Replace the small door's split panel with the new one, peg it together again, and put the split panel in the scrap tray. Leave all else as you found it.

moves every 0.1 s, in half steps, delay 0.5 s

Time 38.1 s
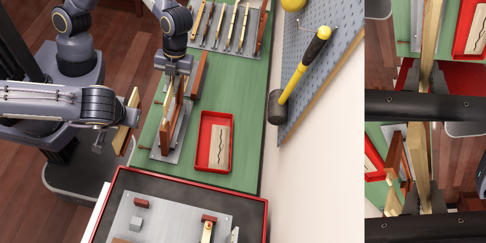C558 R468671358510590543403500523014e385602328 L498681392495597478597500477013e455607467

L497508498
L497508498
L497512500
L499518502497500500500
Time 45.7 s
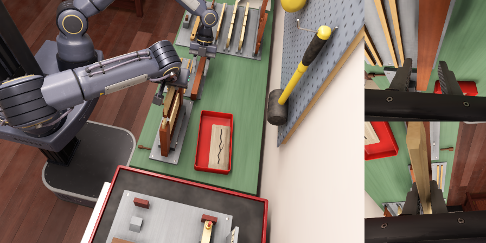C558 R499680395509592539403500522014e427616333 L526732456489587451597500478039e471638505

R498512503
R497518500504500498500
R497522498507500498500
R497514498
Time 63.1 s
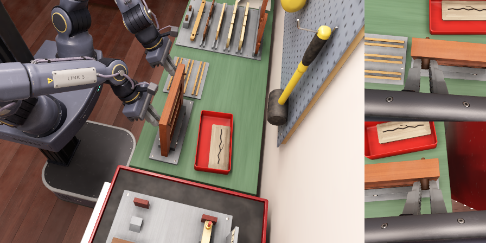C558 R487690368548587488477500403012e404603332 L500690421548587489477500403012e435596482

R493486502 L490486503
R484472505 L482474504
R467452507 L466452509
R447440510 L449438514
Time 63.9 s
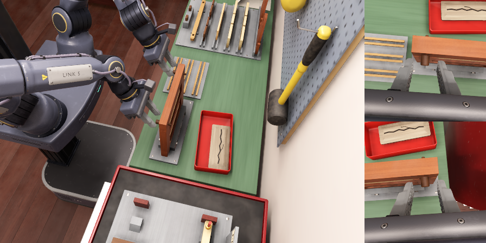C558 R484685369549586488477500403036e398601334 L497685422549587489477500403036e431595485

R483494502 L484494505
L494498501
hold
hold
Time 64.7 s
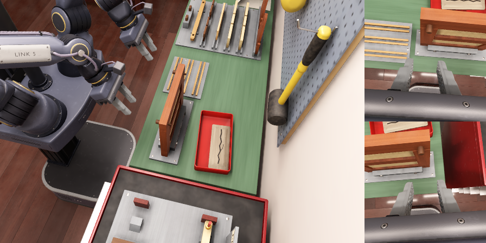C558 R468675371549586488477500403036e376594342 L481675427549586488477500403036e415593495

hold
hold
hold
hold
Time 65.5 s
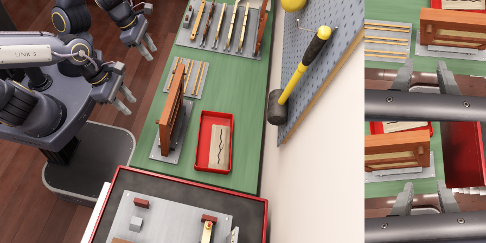C558 R468675371549586488477500403036e376594342 L481675427549587489477500403036e415593495

done
